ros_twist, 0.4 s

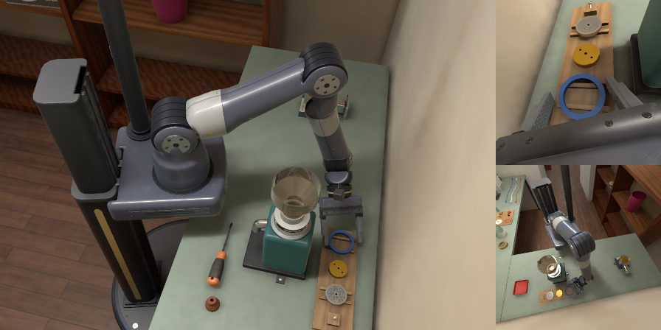R 491 -151 34, 2 -76 -65, -100 -4 1, 84. Base. Camera 179 -751 1164, 5 61 -79, 100 -6 1

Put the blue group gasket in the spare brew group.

twist: {linear: {x: 0.000, y: -0.001, z: 0.000}, angular: {x: 0.00, y: 0.01, z: 0.00}}
gripper: {position: 0.061}
cmd_vel: {linear: {x: 0.000, y: 0.000}, angular: {z: 0.000}}
